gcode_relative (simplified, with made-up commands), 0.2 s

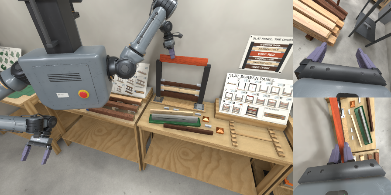R 410 -555 437, -11 -27 -96, -93 38 0, 15. L -190 273 131, -78 22 -59, 11 97 22, 94. Base. Camera -659 -335 840, 81 -1 -58, -4 -100 -4

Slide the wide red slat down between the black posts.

T1 G91 G1 X-0.3 Y0.2 Z-24.6 A0.0 B0.0 C0.0 S0.2
